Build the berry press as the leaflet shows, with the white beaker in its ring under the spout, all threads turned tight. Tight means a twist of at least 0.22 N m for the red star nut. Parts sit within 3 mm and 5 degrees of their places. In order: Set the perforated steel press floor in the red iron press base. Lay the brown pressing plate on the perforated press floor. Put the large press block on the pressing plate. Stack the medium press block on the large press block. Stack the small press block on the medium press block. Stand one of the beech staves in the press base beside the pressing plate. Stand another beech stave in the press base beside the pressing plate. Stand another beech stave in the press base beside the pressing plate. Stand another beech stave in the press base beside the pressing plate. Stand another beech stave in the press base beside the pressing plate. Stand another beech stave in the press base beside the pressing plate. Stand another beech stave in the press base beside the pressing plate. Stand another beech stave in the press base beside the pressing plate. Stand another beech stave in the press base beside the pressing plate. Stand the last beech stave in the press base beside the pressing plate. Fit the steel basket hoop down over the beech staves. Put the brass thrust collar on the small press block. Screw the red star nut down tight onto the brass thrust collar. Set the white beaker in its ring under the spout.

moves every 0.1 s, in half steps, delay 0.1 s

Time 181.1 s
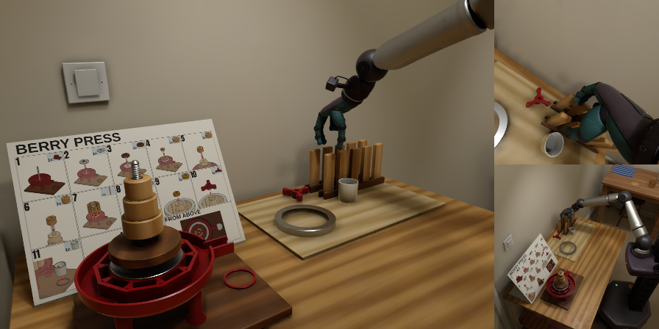C517 R556558489500600501450499587053t515512624i523581626m506581625r490540566l479539559e620472400

hold
Rt500505500i500495500m500495500
Rt500512500i500488500m500488500
Rt500512500i500488500m500488500
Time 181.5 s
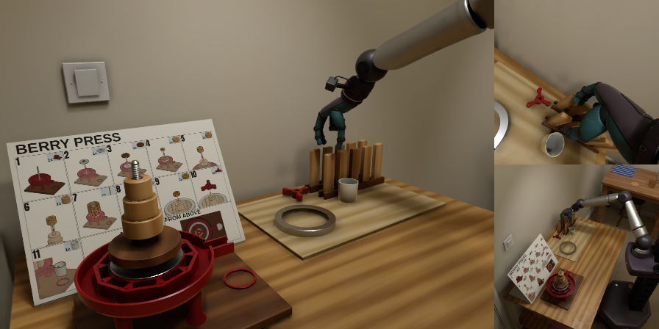C517 R555558489500600501450499587039t515519624i524573626m506573626r490540566l479539559e619472400

Rt500501500i500499500m500499500
Rt500505499i500497499m500497499r500500499
Rt500503500i500497500m500497500r500500501
Rt500504500r500500501
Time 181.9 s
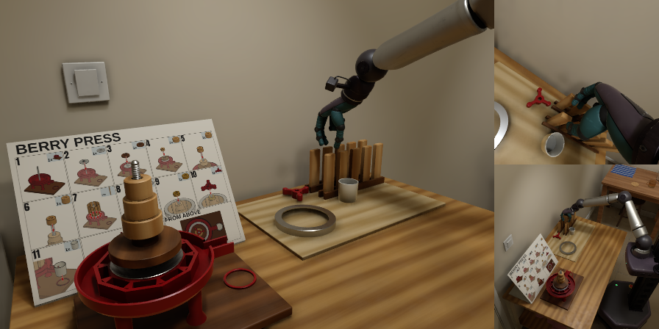C517 R555558489500600501450499587031t515524624i524570625m506570625r490540566l479539559e619472400

Rt500499500i500499500m499500500r500500501
Rt500504499i500497499m500497499r500500499
R499506498t500501500i500500499m500499500r500500499
R498516496m500499500
R498530496499500498500i500501501
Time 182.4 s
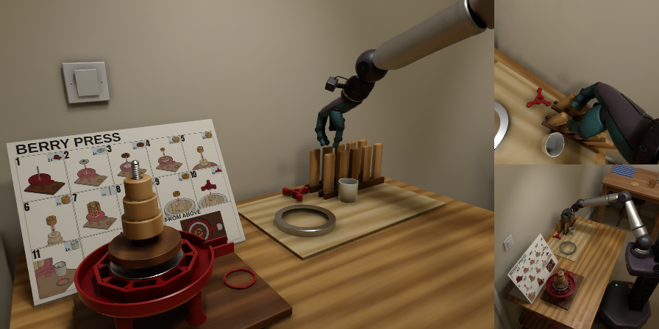C517 R555560489500600501450499587025t515526624i524567625m506567625r490540566l479539559e619472400

R500540496
R500538496
R503530497498502501500
R501516497
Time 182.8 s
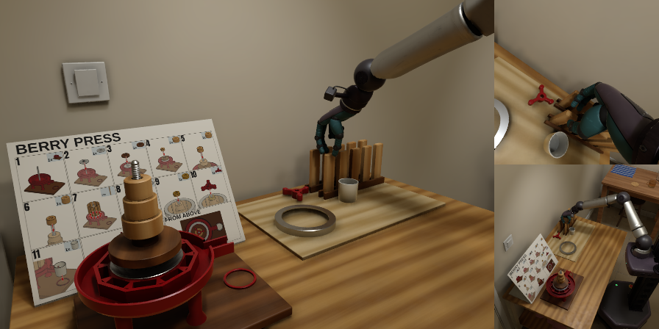C517 R555566489500600500450500587026t515526624i524567626m506567625r490540566l479539559e618475402

hold
hold
hold
Rt500504500i500494499m500496500
Rt500505500i500493499m500495500
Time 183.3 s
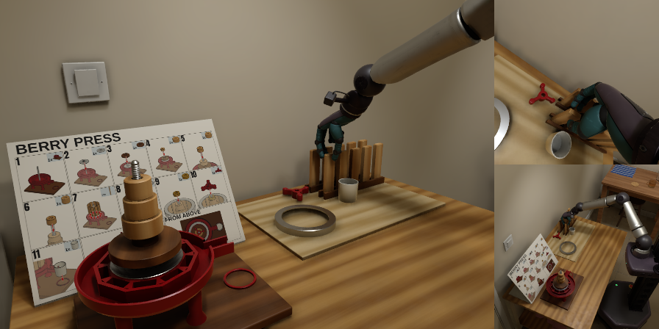C517 R555567489500600499451501587026t515526624i524567626m506567625r490540566l479539559e618475402

hold
Rt500504500i500496500m500495500
Rt499504500i500496500m500495500
Rm500495500
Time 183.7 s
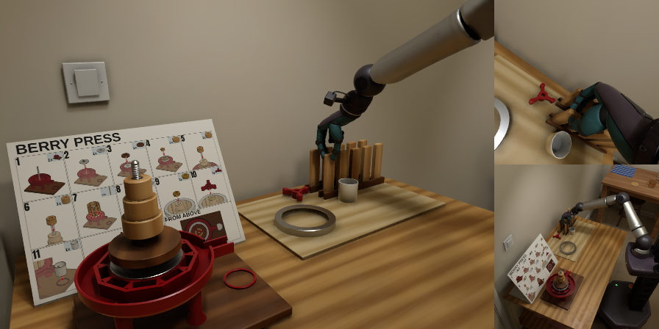C517 R555567489500600499451501587014t516531624i524560625m506561625r490540566l479539559e618475402

Rt500504500i500496500m500496500
Rt500502499i500499500m500499499
Rt501510497i499497499m500496498r500500499l500500499
Rt502517494i498493497m500493496r500500497l501500497
